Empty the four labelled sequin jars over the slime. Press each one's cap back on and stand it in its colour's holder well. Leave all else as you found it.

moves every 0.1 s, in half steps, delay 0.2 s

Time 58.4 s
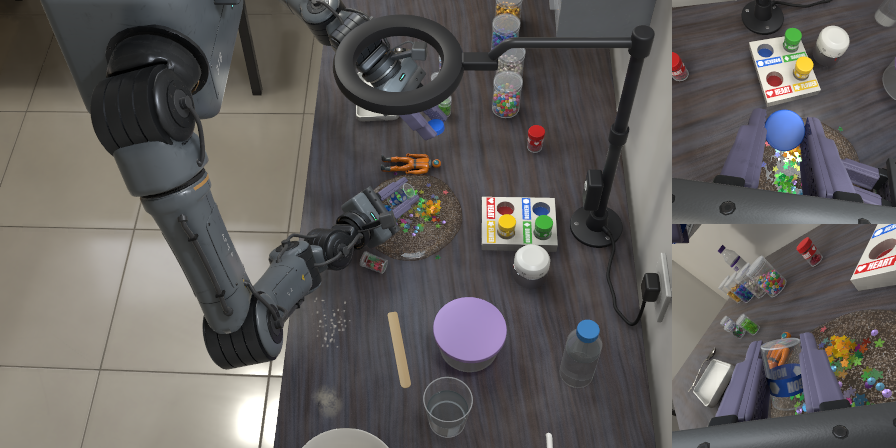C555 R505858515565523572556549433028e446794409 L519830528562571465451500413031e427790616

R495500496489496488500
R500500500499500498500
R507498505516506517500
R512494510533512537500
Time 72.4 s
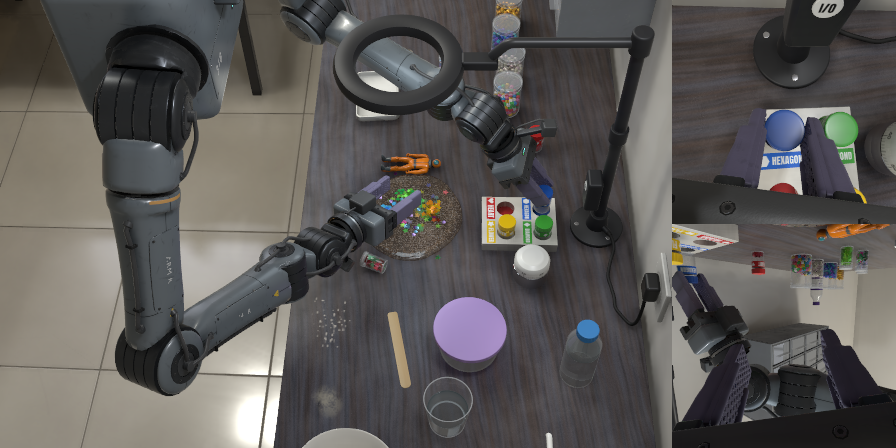C555 R503842505565523572424517563060e417792400 L568861513555582484472500404031e466799575

L500502500
L500510500
L500520500
L500522500
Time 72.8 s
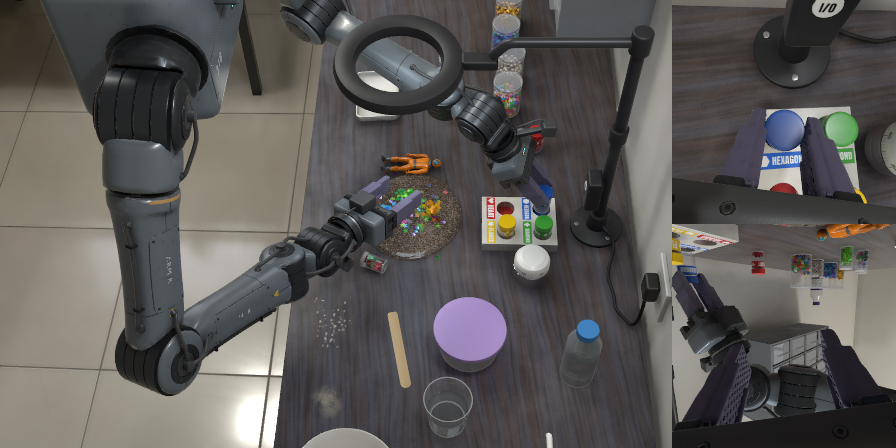C555 R503842505565523572424517563060e417792400 L568861513555582484472500404031e466799575

L500518500500500500510
L500510500500500500507
L500504500
hold
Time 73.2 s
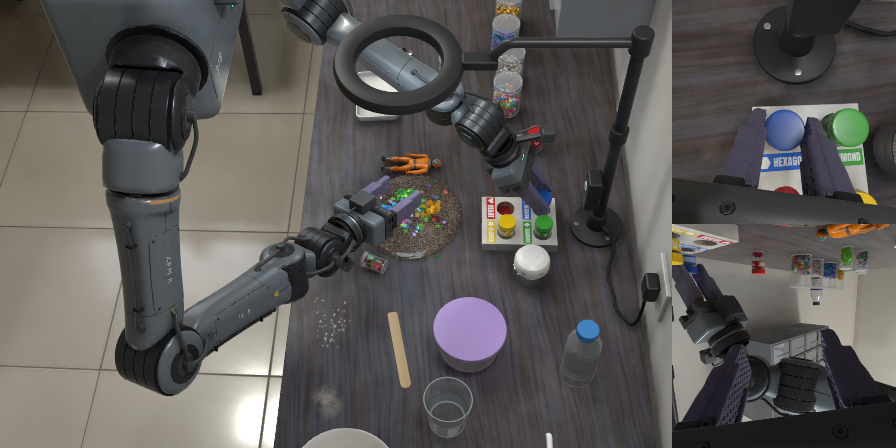C555 R503842505565523572424517563060e417792400 L568866513555582484472500404031e467799574

hold
hold
hold
hold
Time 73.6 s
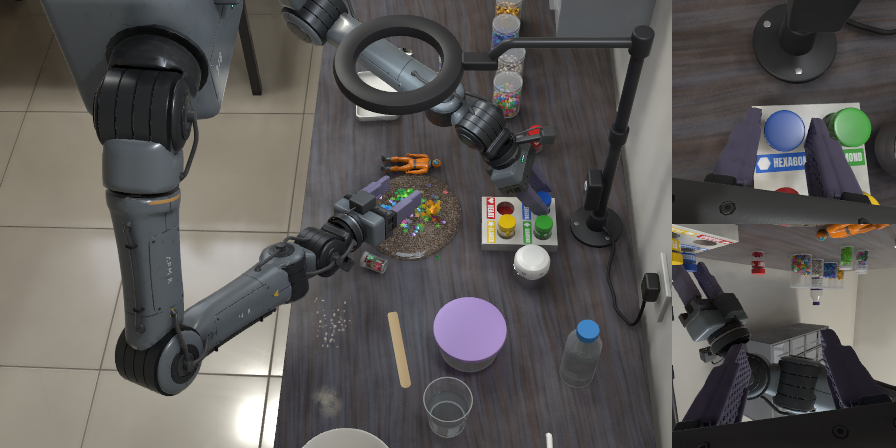C555 R503842505565523572424517563060e417792400 L568866513555582484472500404038e467799574

hold
L501472502
L501450511500502500517
L502460546500506500500e480504531
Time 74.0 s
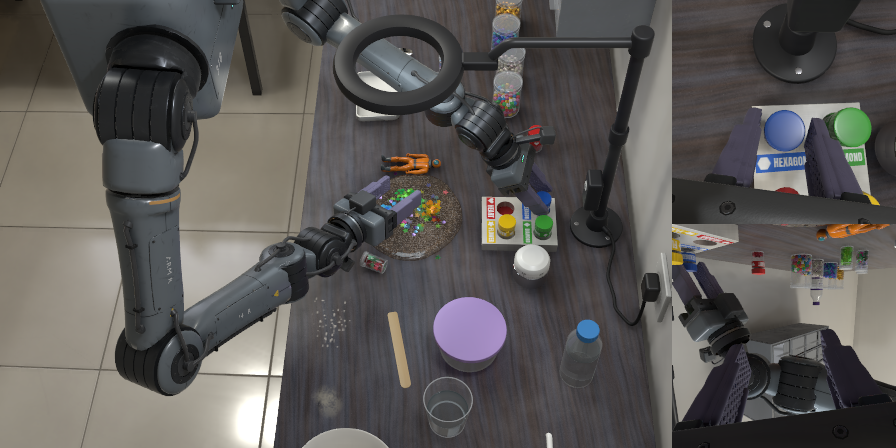C555 R503842505565523572424517563060e417792400 L568866513555582484472500404038e467799574

L505484586500508500500e473504544
L503498605501510502500e477502551
L504500606500510500500e482498551
L506502605500510500500e486492550
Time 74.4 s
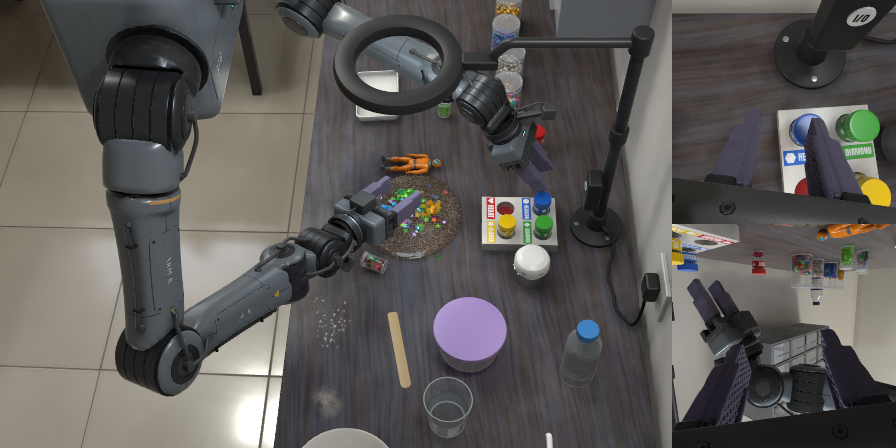C555 R503842505565523572424517563060e417792400 L568858523555582482469500405038e463799581

L505504599500510500500e493490547
L504502584500508500500e497490538
L503502562500506500500e501490527
L503502532e503494514
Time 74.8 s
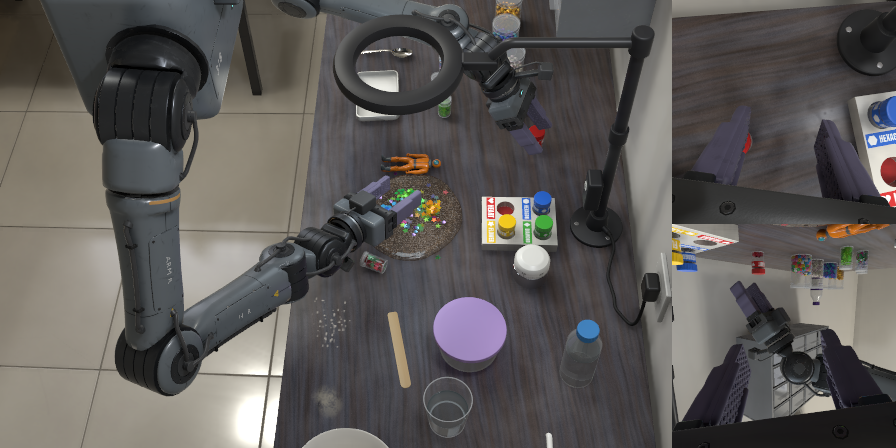C555 R503842505565523572424517563060e417792400 L570859546553582478461500408055e460798592

hold
hold
hold
hold
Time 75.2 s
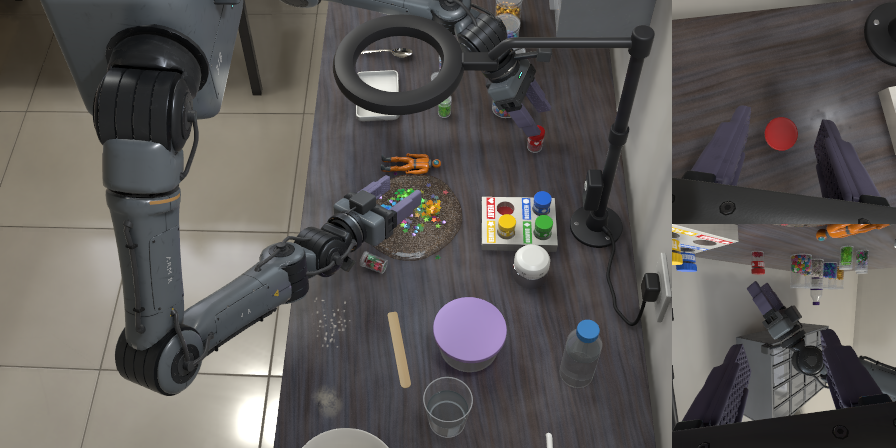C555 R503842505565523572424517563060e417792400 L570859555552582476459500409055e460797596

hold
hold
hold
L498518501
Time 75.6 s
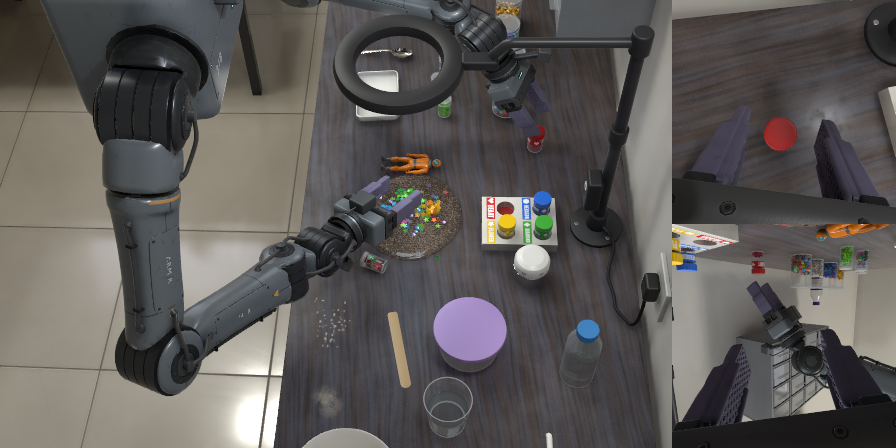C555 R503842505565523572424517563060e417792400 L570859555552582476459500409055e460797596

L498536501
L500540500
L500536500
L500522500
